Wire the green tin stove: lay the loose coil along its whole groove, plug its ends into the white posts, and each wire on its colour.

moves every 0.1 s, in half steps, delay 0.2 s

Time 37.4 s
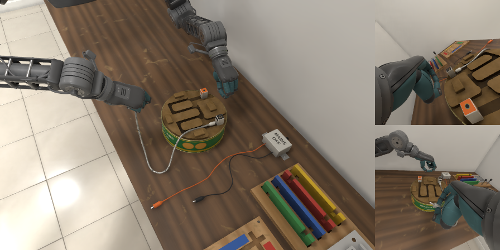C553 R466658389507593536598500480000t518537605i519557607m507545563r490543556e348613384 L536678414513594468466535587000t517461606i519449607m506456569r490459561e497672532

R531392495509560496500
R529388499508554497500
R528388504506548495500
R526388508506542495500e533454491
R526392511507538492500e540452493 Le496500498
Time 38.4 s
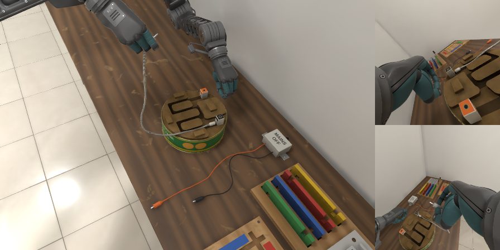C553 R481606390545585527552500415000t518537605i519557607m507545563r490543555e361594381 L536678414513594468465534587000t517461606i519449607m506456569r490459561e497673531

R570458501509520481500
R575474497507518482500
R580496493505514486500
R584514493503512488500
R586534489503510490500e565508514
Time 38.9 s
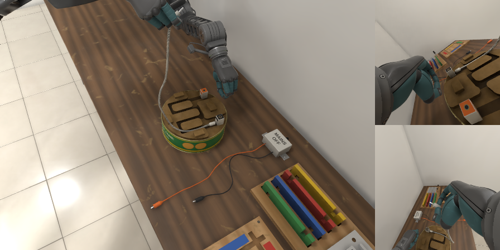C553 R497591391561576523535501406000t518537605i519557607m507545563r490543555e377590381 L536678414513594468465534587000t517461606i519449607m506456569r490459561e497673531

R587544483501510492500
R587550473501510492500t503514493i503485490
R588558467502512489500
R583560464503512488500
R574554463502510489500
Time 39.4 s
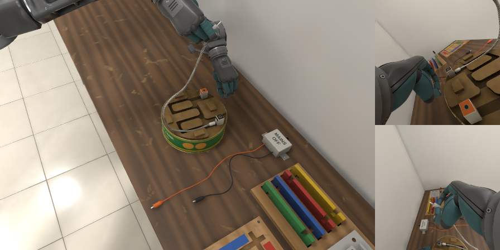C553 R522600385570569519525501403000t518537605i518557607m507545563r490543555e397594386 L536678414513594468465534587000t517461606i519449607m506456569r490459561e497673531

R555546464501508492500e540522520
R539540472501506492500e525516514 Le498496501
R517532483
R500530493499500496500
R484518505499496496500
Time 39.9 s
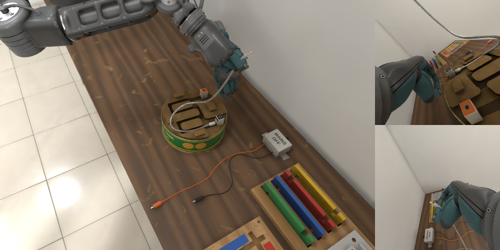C553 R536610377576563515519501402000t518537605i518557607m507545563r490543555e406599390 L536678414513594468465534587000t517461606i519449607m506456569r490459561e497672531

R473518515501494494500
R460514527502492496500
R452512536500490497500
R442506543500488500500e445508479
R437504549501488502500e439498478 Li500501499
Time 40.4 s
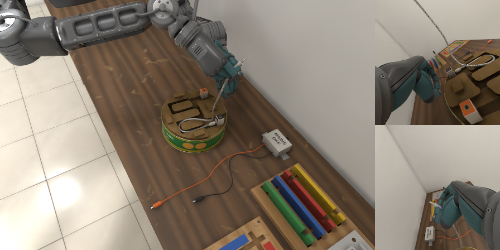C553 R531616381578560518523500403000t518537605i518557607m507545563r490543555e397605386 L536678414513594468465534587000t517461606i519449607m506456569r490459561e497673531

R432504553501486504500
R430510557498484507500
R432518555498480507500
R436528552499478506500
R441538541500476503500e434510491
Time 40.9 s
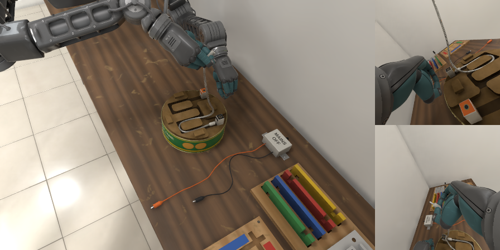C553 R514618394574562527534500406000t518537605i518557607m507545563r490543555e382606382 L536678414513594468465534587000t517461606i519449607m506456569r490459561e497673531

R445548530500472503500
R452556513502468499500
R457560499503464498500
R461558481503466498500
R463554467502470499500
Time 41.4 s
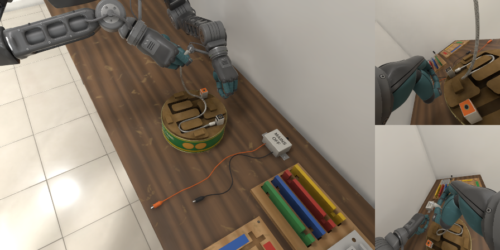C553 R501628403565564541553500415000t518537605i518557607m507545563r490543555e369609381 L536678414512594468465534587000t517461606i519449607m506456569r490459561e497673531

R465546456497478502500e463482500
R466538453490486507500
R468532454487492512500 L496500498503500500500
R472530459488496514500 L489502496506500501500
R480524463490498510500 L478504491508500504500
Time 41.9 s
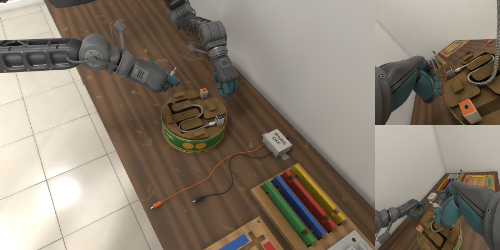C553 R491641395554565554571500429000t518537605i518557607m507545563r490543555e357608382 L536678414513594468465534587000t517461606i519449607m506456569r490459561e497673531

R486520471494498505500 L469506485511500504500
R491516482498496501500 L463506483514500505500
R495512486500496500500t501514493i504484489 L461506484514500505500
R498508491502496499500 L461506484515500507500
R501506494502496499500 L461508484515500507500e509490471
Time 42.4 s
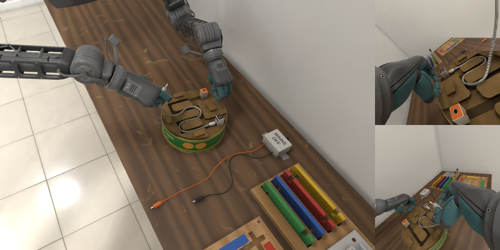C553 R486648387547572551573500431000t518537605i518557607m507545563r490543555e354607382 L530680411510596475464527590000t517461606i519449607m506456569r490459561e496673526

R500504497 L461506481515502507500e522486476
L467506485514500505500e516488478
L474506489511500504500
L480504493i500502500
hold
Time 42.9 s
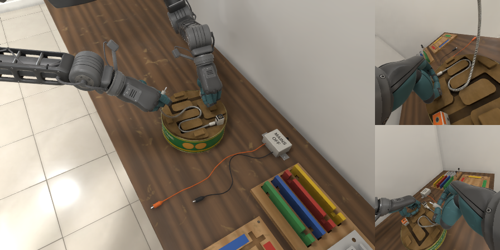C553 R486649386546571552575500433000t518537605i519557607m507545563r490543555e354608382 L520682408505599489463512592000t517461606i519449607m506456569r490459561e497670518

R501500502
hold
hold
hold
L499504498
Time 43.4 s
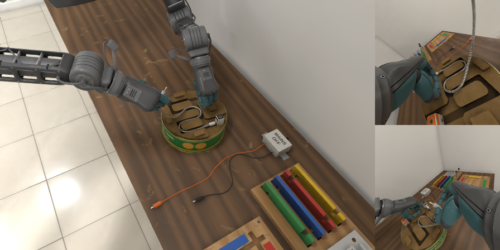C553 R486649386546571552575500433000t518537605i519557607m507545563r490543555e354608382 L518682407504599490463511592000t517461606i519449608m506457569r490459561e497670518

L499512498
L496520498e502500503
L496524498e508498507
L496526498e506500508
R500502500 L496524498
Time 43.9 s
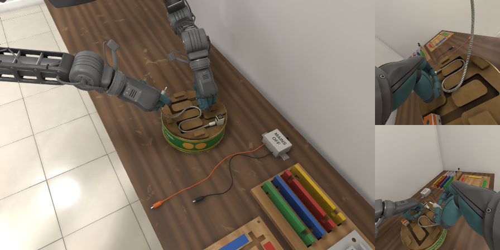C553 R486649386546571552575500433000t518537605i519557607m507545563r490543555e354608382 L517685407504599490463510592000t517461606i519449608m506457569r490459561e497671518

R493508498497498502500 L496520501501500502500
R486516495492496506500 L497514500
R478528491488494511500
R472538489483492515500 Lt501492496i501507496
R462548486479490515500e488492501 Lt502486492i503513492m500499499r500500499
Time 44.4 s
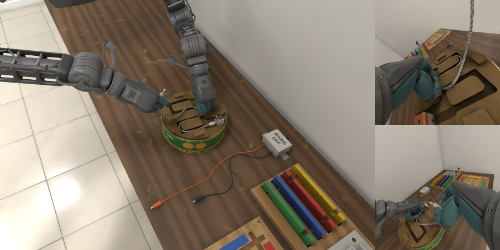C553 R483653385542576550576500435000t518537605i519557607m507545563r490543555e354608382 L517690407503599491463510592000t517461606i519449607m506457569r490459561e497671520

R454554489477488517500 Lt503483489i504515489m500500497r500499498
R451556491476484518500 Lm500500497r500499497
R449556495477482517500 Lm500500497
R450550500478482514500 Lm500499498r500499498
R455542506481484511500 Lm500499498r500499498
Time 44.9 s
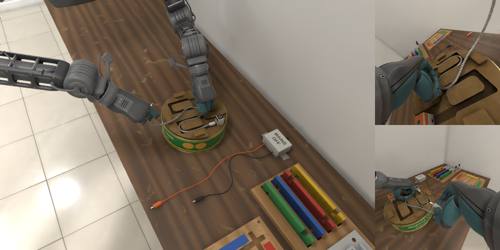C553 R471666382525589538583500445000t518537605i519557607m507545563r490543555e350607383 L517690407503600491463510592000t517460606i519450607m506456565r490458558e497671520

R463530515486486508500 L498500501499500498500m500499498
R473518520494492505500 L498498504495500496500
R486502528500498500500 L495494506488500494500
R499490533506504498500 L494494509482500493500
R517476537512510493500 L494498509482500493500
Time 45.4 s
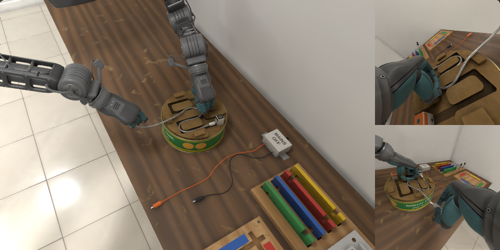C553 R463673385516594531588500453000t518537605i519557607m507545563r490543555e345608384 L516689407505599488463513592000t517460606i519450607m506455563r490457556e497671520

R530466537520514490500 L496504508486500495500t503485491i503513491m500500499r500500499
R543456538524518485500e519500496 L498504504492498496500t502490494i502508494m500499497r500499498
R551448535525520484500 L500506500t501495497i501503497
R557446533524518482500 Lt501490494i502509494m500499500
R558446532524518482500 Lt503484489i504514489m500501502r500501501
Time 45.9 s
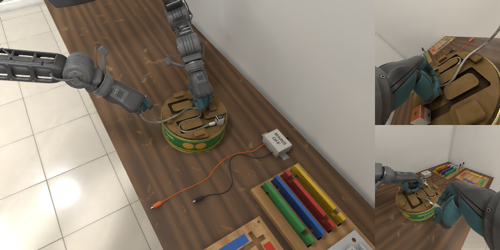C553 R471664395530585542581500442000t518537605i519557607m507545563r490543555e347608384 L515689408510597477464525590000t517460606i519450607m506454560r490456554e494673528

R558450532521518485500
R557452533517518485500
R551460535512520489500 Lt503483490i504515490m500500501
R546466538508522491500
R536476538504522495500
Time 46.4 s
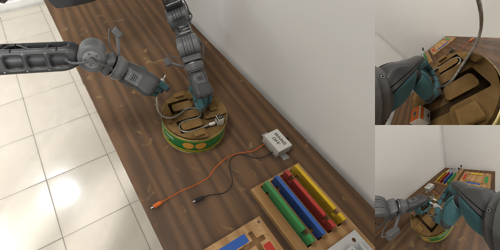C553 R486651404548573549571500430000t518537605i519557607m507545563r490543555e356613383 L515689408510597477464525590000t517460606i519450607m507455562r490457555e494673528

R528486539502522496500e538520502 Lt503483489i504515489
R515498534503520498500e530518503
R507504530503516498500e516526505
R498512521502512496500e505526506
R495514516502508496500
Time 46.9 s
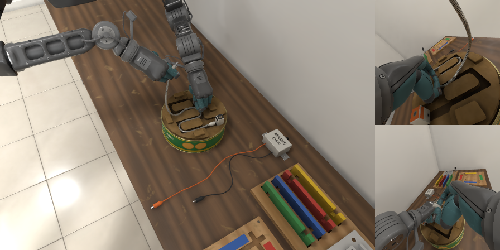C553 R493648412558569542559501419000t518537605i519557607m507545563r490543555e363617383 L515689408510597477463525590000t517460606i519450607m507455563r490457555e494673528

R493514510502506496500
R493508508
R496504505502502499500
hold
hold
